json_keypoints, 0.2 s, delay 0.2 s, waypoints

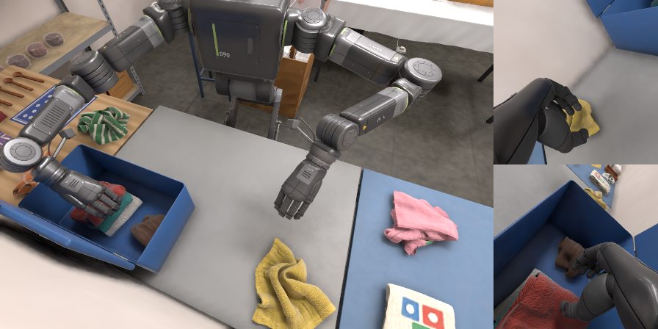R 622 -243 897, 0 2 -100, 11 99 2, 53, tips 15 12 124, 21 80 126, 4 80 125, -12 81 121, -27 83 110. L 519 258 943, 19 -9 -98, -89 41 -21, 30, tips 15 -24 124, 21 -69 125, 4 -70 125, -12 -70 122, -28 -71 110. Base. Camera 786 221 1514, -53 -14 -84, -25 97 0
{"right": {"points": [621.8, -245.7, 1017.3, 617.7, -279.2, 896.5, 626.1, -206.7, 898.2], "thumb": [15.4, 12.2, 124.4], "index": [21.4, 80.1, 125.6], "middle": [4.0, 80.5, 125.2], "ring": [-12.5, 80.9, 121.4], "little": [-27.5, 82.6, 109.6]}, "left": {"points": [497.0, 268.3, 1060.0, 497.1, 268.0, 937.4, 541.6, 247.3, 947.8], "thumb": [14.9, -24.4, 124.2], "index": [21.2, -69.3, 125.2], "middle": [4.2, -69.7, 125.0], "ring": [-12.5, -69.7, 121.6], "little": [-27.8, -71.4, 109.6]}, "base": [0.0, 0.0, 0.000]}

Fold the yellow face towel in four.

{"right": {"points": [621.3, -246.8, 1025.8, 617.4, -279.1, 904.6, 625.8, -206.5, 907.1], "thumb": [15.3, 12.4, 124.3], "index": [21.4, 80.3, 125.7], "middle": [4.1, 80.8, 125.2], "ring": [-12.4, 81.6, 121.4], "little": [-27.5, 82.8, 109.5]}, "left": {"points": [497.0, 269.2, 1059.7, 497.0, 268.8, 937.1, 541.8, 248.1, 947.5], "thumb": [14.9, -24.5, 124.2], "index": [21.2, -69.2, 125.1], "middle": [4.2, -70.2, 125.1], "ring": [-12.4, -69.9, 121.6], "little": [-27.8, -71.5, 109.6]}, "base": [-0.4, 0.0, 0.000]}
